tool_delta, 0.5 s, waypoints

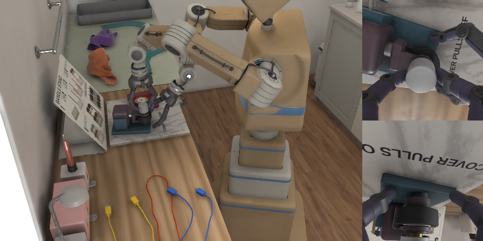R -150 870 1232, -64 74 -23, 36 2 -93, 70, tips 0 -44 146, 0 43 147. L -178 804 1228, 0 100 0, 93 0 36, 30, tips 0 22 145, 0 -24 146. Base. Camera 1711, -2 58 81, 100 4 0

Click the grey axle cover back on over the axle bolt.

R504501503498501501501t500500501i500500500 L499501514500500500486t500467482i500548471 B500500500
